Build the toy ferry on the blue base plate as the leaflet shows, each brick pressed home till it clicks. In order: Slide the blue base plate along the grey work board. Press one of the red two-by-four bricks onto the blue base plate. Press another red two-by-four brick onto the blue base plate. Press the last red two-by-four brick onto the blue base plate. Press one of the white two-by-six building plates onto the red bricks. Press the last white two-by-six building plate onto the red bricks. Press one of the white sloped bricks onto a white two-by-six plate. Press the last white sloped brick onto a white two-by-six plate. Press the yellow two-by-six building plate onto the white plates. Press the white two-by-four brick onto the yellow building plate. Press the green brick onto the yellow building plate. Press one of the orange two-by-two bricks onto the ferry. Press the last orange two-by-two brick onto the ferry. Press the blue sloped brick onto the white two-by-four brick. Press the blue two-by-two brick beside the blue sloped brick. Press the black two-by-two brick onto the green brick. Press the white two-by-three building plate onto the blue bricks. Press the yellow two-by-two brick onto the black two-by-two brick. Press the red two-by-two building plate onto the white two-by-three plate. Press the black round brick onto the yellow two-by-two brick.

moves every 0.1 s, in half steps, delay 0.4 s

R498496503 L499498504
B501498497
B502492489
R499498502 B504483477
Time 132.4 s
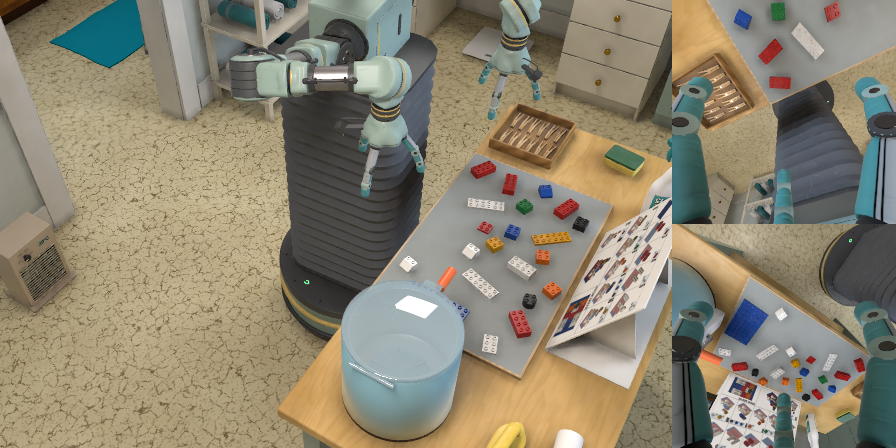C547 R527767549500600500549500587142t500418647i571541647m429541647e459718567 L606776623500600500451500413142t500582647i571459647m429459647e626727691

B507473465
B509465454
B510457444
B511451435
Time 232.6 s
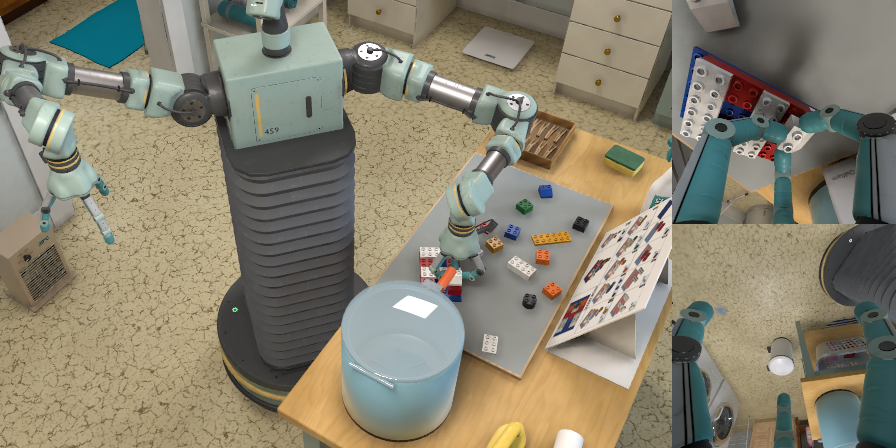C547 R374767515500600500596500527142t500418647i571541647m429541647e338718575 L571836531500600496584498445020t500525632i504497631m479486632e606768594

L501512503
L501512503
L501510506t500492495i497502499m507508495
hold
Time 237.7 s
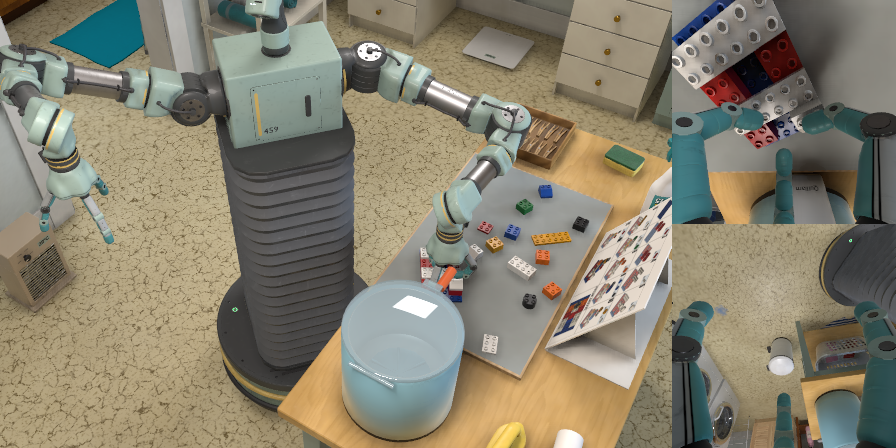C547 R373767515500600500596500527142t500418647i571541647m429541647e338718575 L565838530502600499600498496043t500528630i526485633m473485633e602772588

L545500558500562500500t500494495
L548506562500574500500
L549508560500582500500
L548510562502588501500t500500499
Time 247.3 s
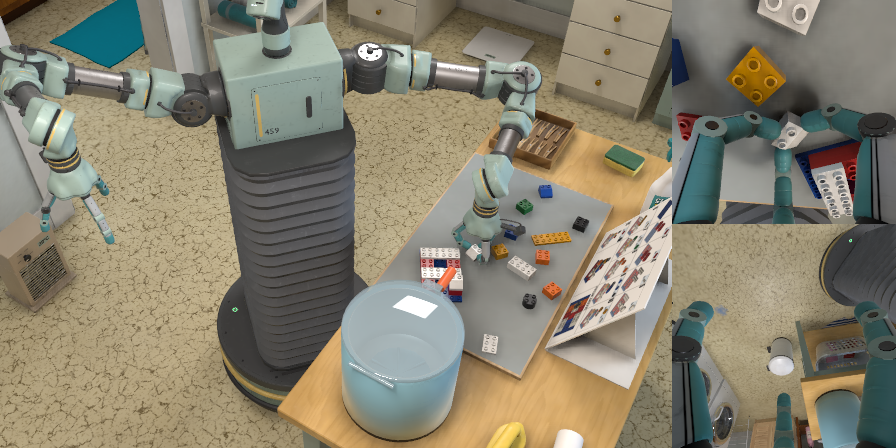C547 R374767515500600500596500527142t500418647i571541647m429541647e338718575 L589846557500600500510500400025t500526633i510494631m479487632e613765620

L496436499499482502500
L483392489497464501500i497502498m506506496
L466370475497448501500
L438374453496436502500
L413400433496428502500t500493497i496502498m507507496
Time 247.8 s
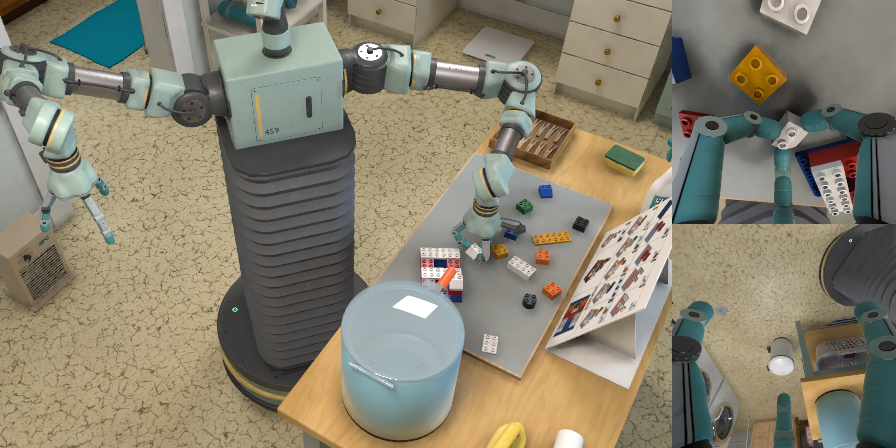C547 R374767515500600500596500527142t500418647i571541647m429541647e338718575 L589843557500600500514500401025t500526633i510494631m479487632e613764621

L392450417496424502500t500493496i495503497m508507495e478494380
L385492407496424502500t500492496m509508494e464512361
L388532412496432502500e456532366
L401554422496442502500e454546384
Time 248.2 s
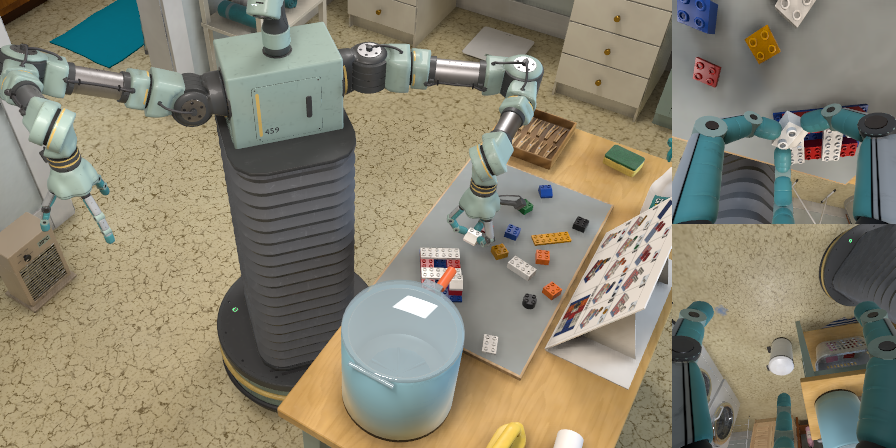C547 R374767515500600500596500527142t500418647i571541647m429541647e338718575 L583824552499600498541498409025t500526633i510494631m479487632e613760619

L425564446496456502500e458548413
L450556466497470501500e471544446
L475536483e483528472
Lt500494497i498501500m506507496
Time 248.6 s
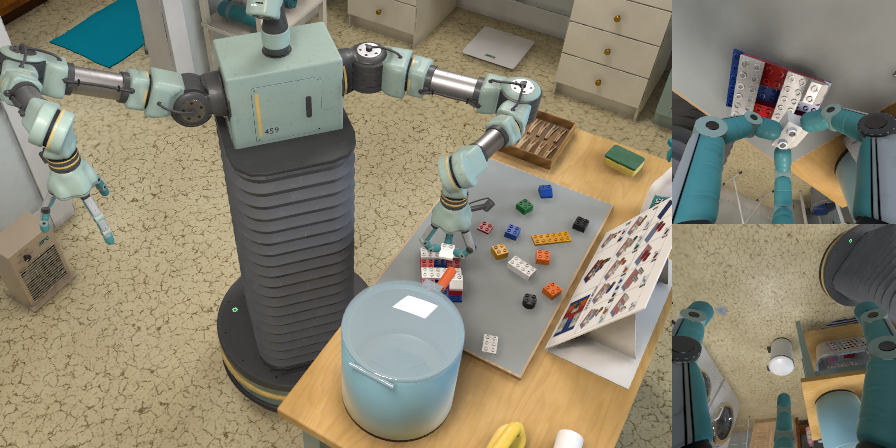C547 R373767515500600500596500527142t500418647i571541647m429541647e338718575 L562825535500600495577497437025t500526633i510494631m479487632e606762593

L500504500
hold
hold
hold
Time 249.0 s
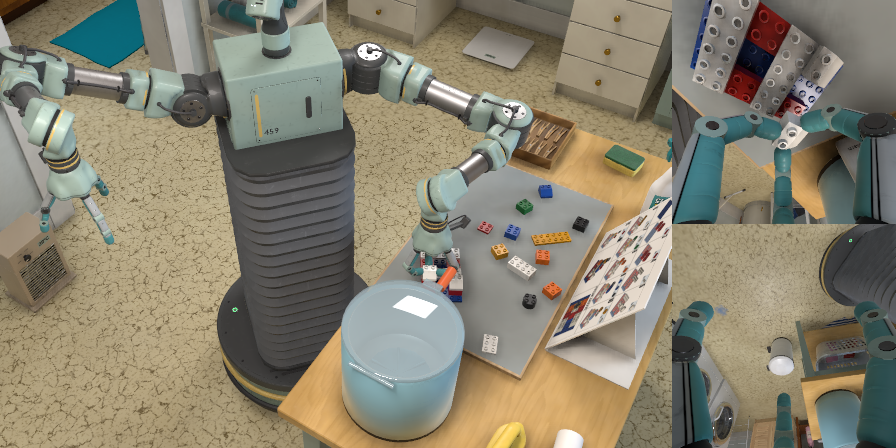C547 R373767515500600500596500527142t500418647i571541647m429541647e338718576 L555832531501600495585497447025t500526633i510494631m479487632e602768586

L502508501502500501500
L503518499504500501500
L503526499
L502526501
L501522503
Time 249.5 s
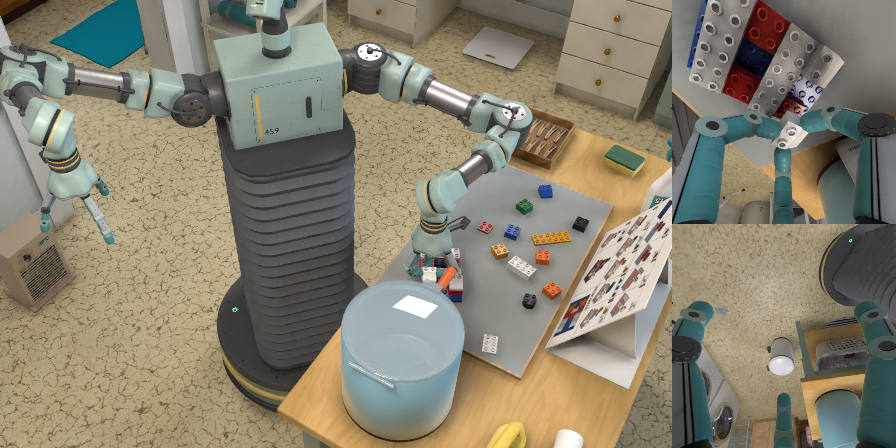C547 R373767515500600500596500527142t500418647i571541647m429541647e338718576 L555833530501600494585496447025t500526633i510494632m479487632e602768586

L501516503
L501510506
hold
L503502507
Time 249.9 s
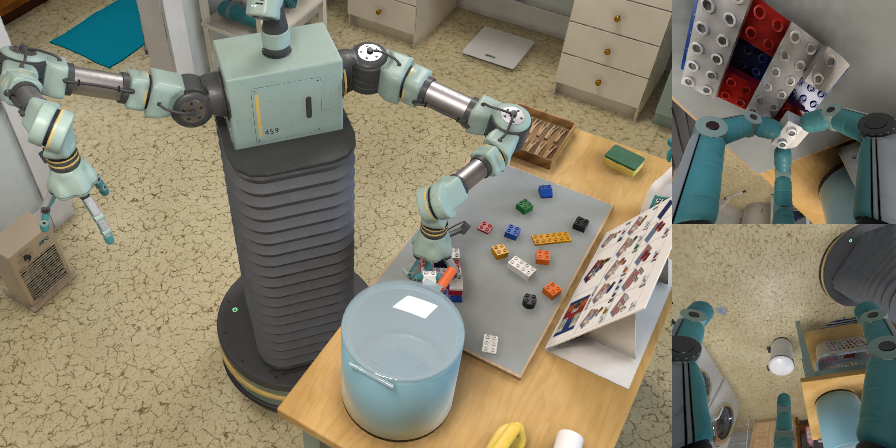C547 R373767515500600500596500527142t500418647i571541647m429541647e338718575 L556837530500600497585498447025t500526633i510494632m479487632e601771585

hold
L503500507
L501500506
L499500504
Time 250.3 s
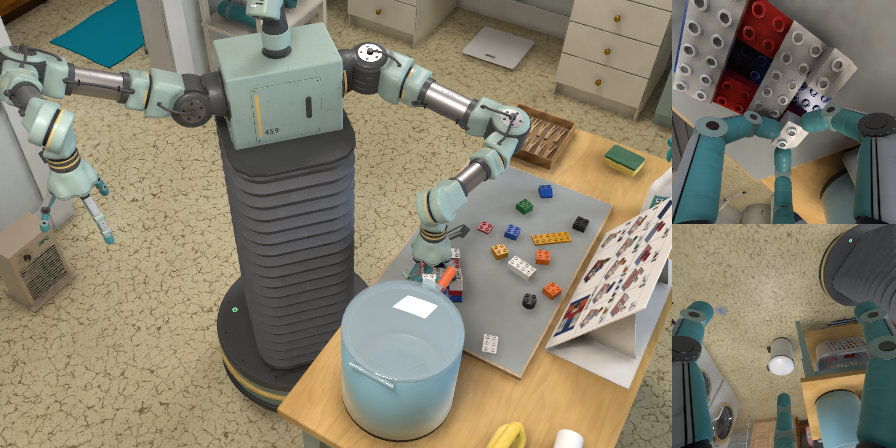C547 R373767515500600500596500527142t500418647i571541647m429541647e338718576 L556839530500600497585498447025t500526633i510494632m479487632e601771586

L498498503
L499498502
L500500500t500493496i497501498m507508495
Li498501498m506507495
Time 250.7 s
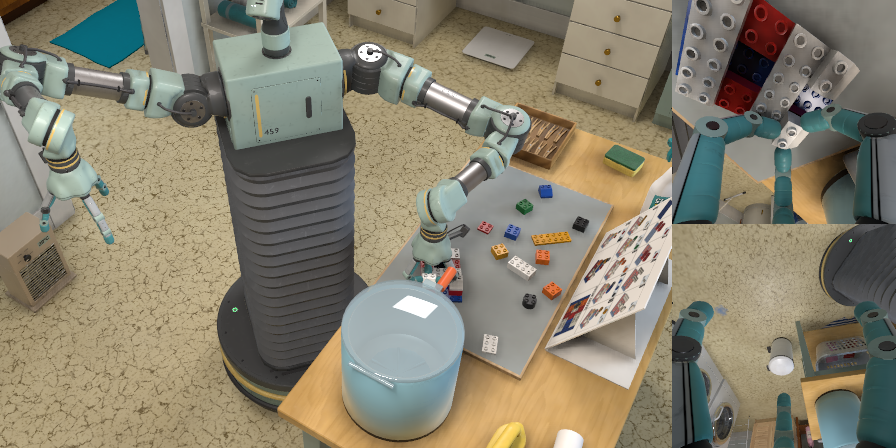C547 R373767515500600500596500527142t500418647i571541647m429541647e338718575 L556839531501600496585498447025t500526633i510494633m479487632e601772586

L502502501
L501504503i498501499m506508495
L501508503
Lt500493496i497502499m507509495
Lt500492496i496502498m508509495
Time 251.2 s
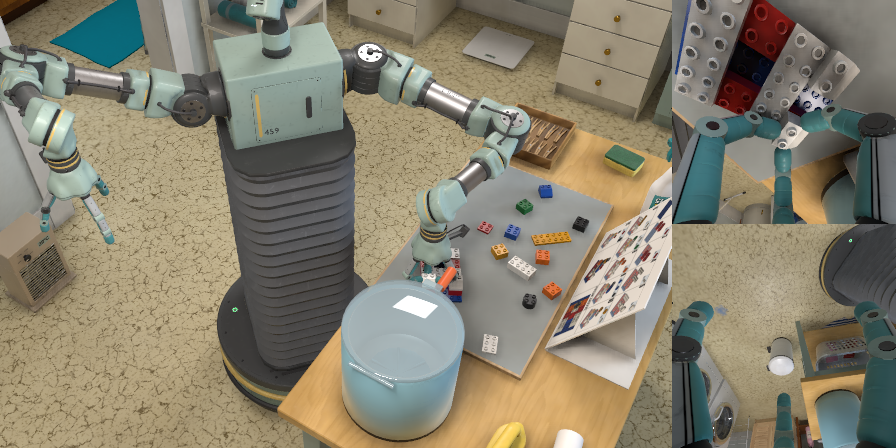C547 R373767515500600500596500527142t500418647i571541647m429541647e338718575 L556840531501600496585498447025t500526633i510494632m479487632e601772586

hold
Lt500491496
hold
hold
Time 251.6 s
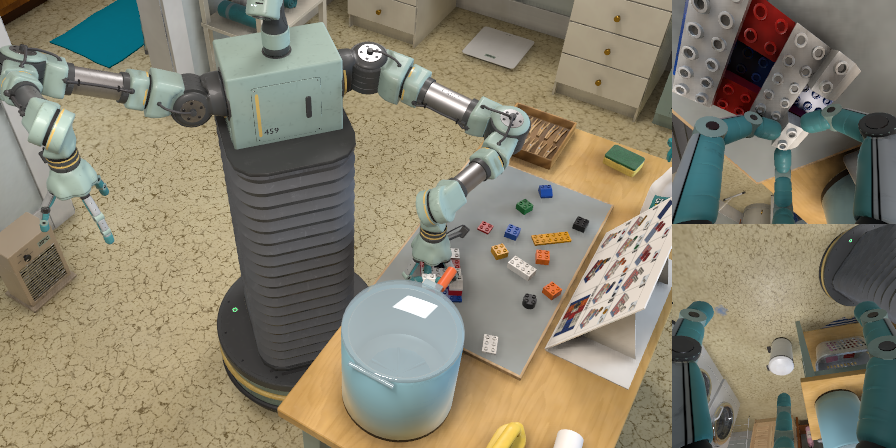C547 R373767515500600500596500527142t500418647i571541647m429541647e338718575 L556840531501600496585497447025t500526632i509494632m479487632e601772586

L501502503t500496498i498501499m504505497
L501496503500500500500t500501500i499500500m501500500
L499484502t500502500i501499500m499499500
L499470502500498500500t500503500i503498500m497498500
L494458501500488500500t500504500i504498500m496498500
L489456502502476501500t500506501i511494500m493497503
L480468501503458502500t500502500i514493500m496499500
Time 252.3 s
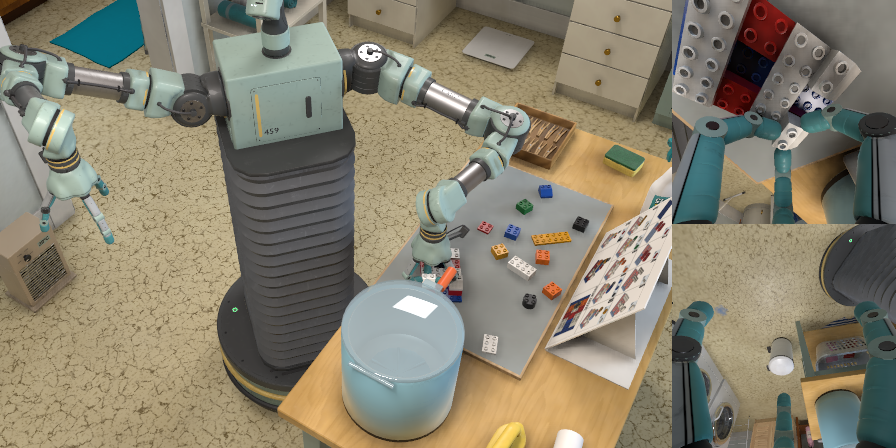C547 R373767515500600500596500527142t500418647i571541647m429541647e338718575 L555840531501600496585497447026t500527632i509494632m479487632e601772586

L473484501503444502500i512494501m499500500
L468498500506434502500t500498500i508496501
L468502500506434502500m500501500
L477504501503452502500
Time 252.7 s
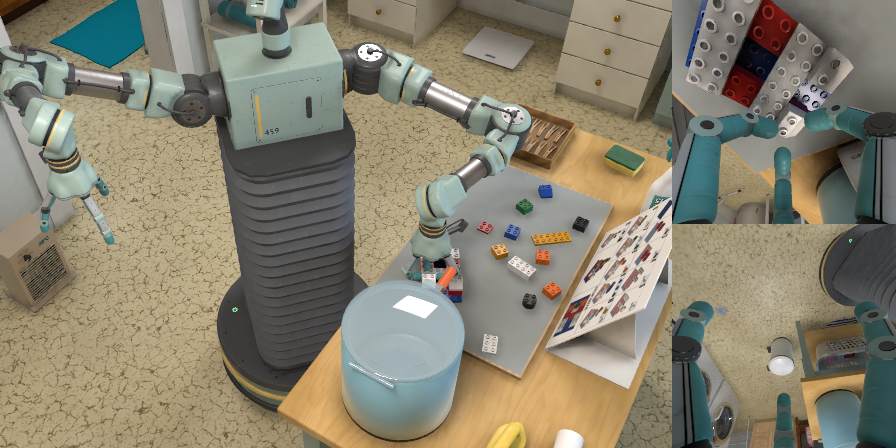C547 R373767515500600500596500527142t500418647i571541647m429541647e338718576 L555835531501600496588498452035t500531632i514491632m476484632e601769585

L488508504502474501500
L498512503500494500500
L503516502
L503520502
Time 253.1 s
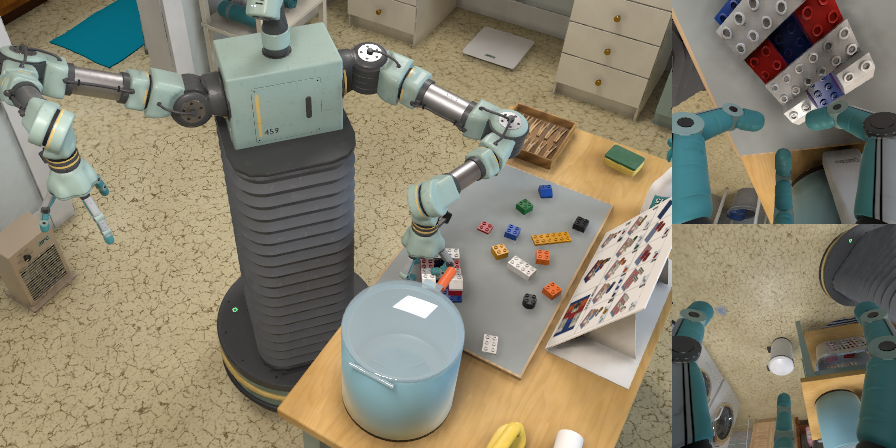C547 R373767515500600500596500527142t500418647i571541647m429541647e338718575 L550833530500600499599499485044t500531633i525485632m474484632e599771581

L502524501
L502526501
L503530499
L503526499
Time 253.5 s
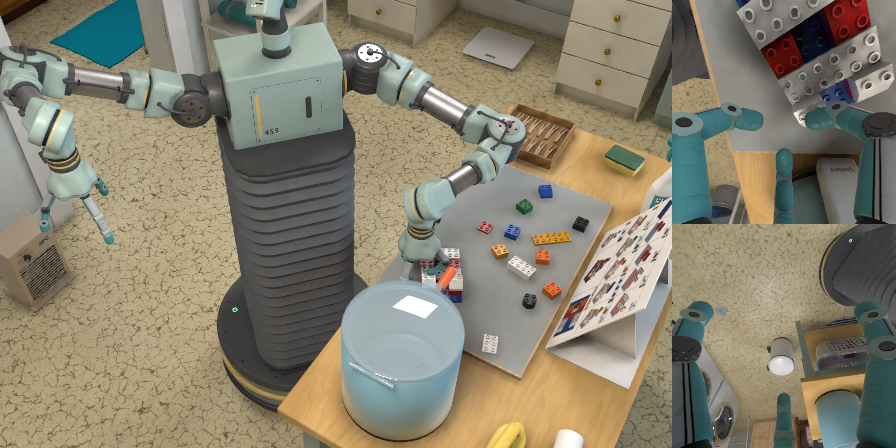C547 R373767515500600500596500527142t500418647i571541647m429541647e338718576 L548836530500600500600500496045t500530633i526485633m474485632e598774581

L501522503t500503504
L501520503501502503500t500504506
Lt500505507
Lt500505508
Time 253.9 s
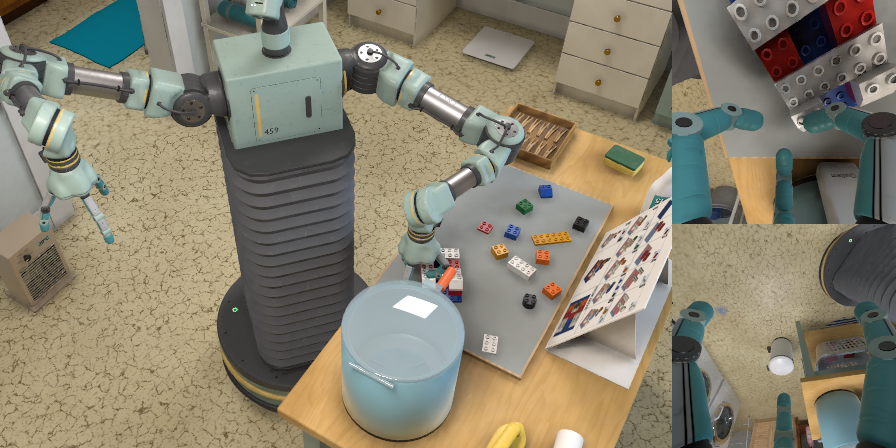C547 R373767515500600500596500527142t500418647i571541647m429541647e338718575 L549838530501600500600499496043t500528628i526485633m474485633e597775581

Lt500506509
L498494506t500509510i502499500m499499500
L494450508t500510510
L509428516t500511509
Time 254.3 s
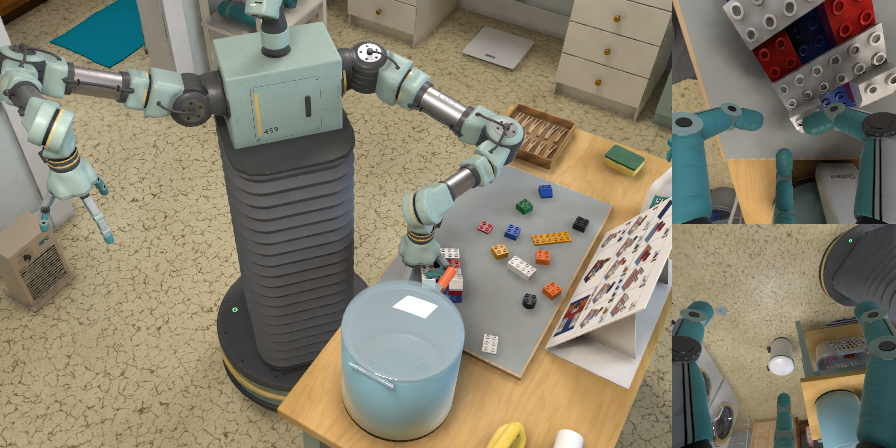C547 R373767515500600500596500527142t500418647i571541647m429541647e339718575 L549838530502600499600498496042t500527628i526485633m474485633e597775580

L539436522t500507504
L577464536t500498497
L613488548t500495495
L637498555500498500500t500495495
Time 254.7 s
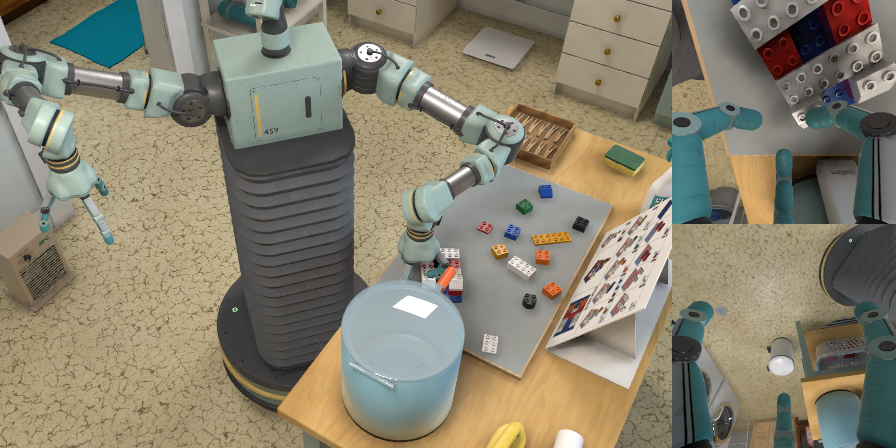C547 R373767515500600500596500527142t500418647i571541647m429541647e339718575 L548835530501600500600499495049t500534637i527484633m473484633e597774580

L648504560500496500500
L650508561500496500500
L648510563500496500500
L647510562500496500500
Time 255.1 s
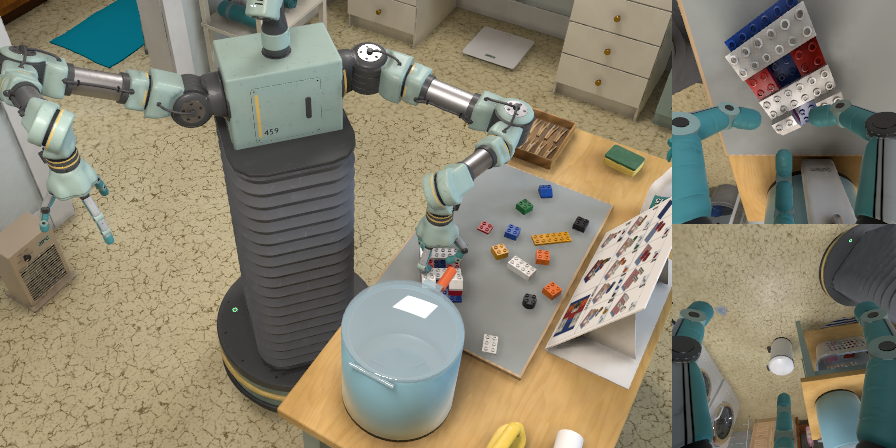C547 R373767515500600500596500527142t500418647i571541647m429541647e338718576 L564829537500600500600500495048t500533634i528484633m473484633e606768594

L647510562500496500500
L647510562500496500500
L647510562501496498500
L647512562501496498500
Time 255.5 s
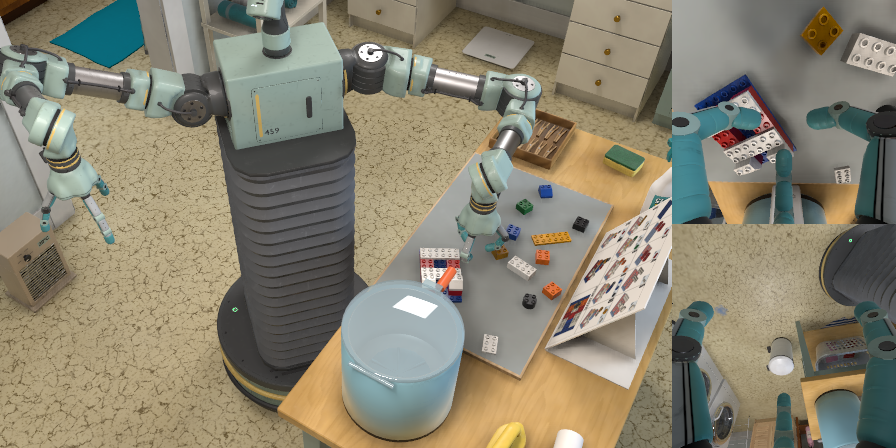C547 R374767515500600500596500527142t500418647i571541647m429541647e338718575 L587830545500600500600500497048t500532633i528484633m473484633e611766609

L647512562501496498500
L644514559498496499500
L634514555e500494517
L616514550e501496503
